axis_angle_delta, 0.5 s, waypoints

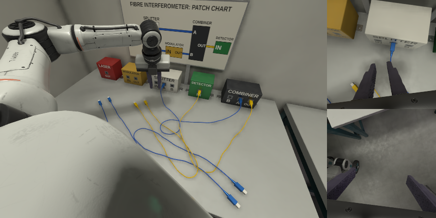R 283 -543 233, 0 0 -100, 0 -100 0, 128. L 476 463 83, 23 22 -95, 70 -72 0, 27. Base. Head 45 45. Camera 127 57 455, 50 50 -71, 71 -71 0

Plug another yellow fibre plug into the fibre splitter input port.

right position: 0.0 0.0 0.0
left position: -6.6 -0.2 -2.5; rotation: -0.01 0.02 1.00 25.8
base: 0.0 0.0 0.0
